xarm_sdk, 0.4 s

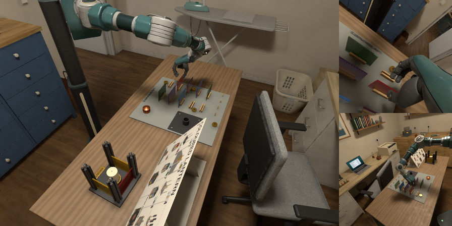R 463 -273 116, 0 1 -100, -64 77 1, 25, tips 14 27 124, 24 67 125, 6 66 126, -10 39 66, -21 39 59. Base. Camera -30 -1132 769, 32 64 -70, 90 -43 2
arm.set_servo_cartesian([462.7, -273.2, 115.9, 179.5, 0.2, -140.0])
arm.set_gripper_position(218)
arm.move_thumb(14.5, 27.0, 124.0)
arm.move_index(24.0, 66.7, 125.3)
arm.move_middle(5.7, 66.4, 125.6)
arm.move_ring(-9.5, 39.5, 65.6)
arm.move_little(-21.3, 39.5, 59.4)
base.move(0.0, 0.0, 0.0)

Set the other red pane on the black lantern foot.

arm.set_servo_cartesian([462.2, -274.0, 113.2, 179.6, 0.3, -140.3])
arm.move_ring(-9.6, 39.3, 65.4)
arm.move_little(-21.2, 39.4, 59.5)
base.move(0.0, -0.1, 0.0)
